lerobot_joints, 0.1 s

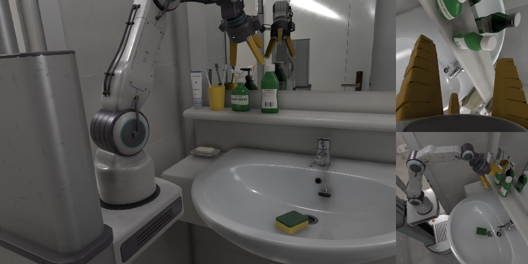R joints 14 21 73 52 90, 599 -129 1256, 55 -13 -83, 80 -19 56, 100. Torso joints 540. Camera -438 -497 1308, 83 49 -27, 49 -87 -6
{"j1.pos": 13.5, "j2.pos": 20.7, "j3.pos": 73.1, "j4.pos": 52.1, "j5.pos": 90.0, "grip.pos": 100, "t1.pos": 539.9}

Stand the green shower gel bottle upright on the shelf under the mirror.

{"j1.pos": 13.5, "j2.pos": 18.3, "j3.pos": 75.6, "j4.pos": 53.6, "j5.pos": 89.9, "grip.pos": 100, "t1.pos": 539.9}
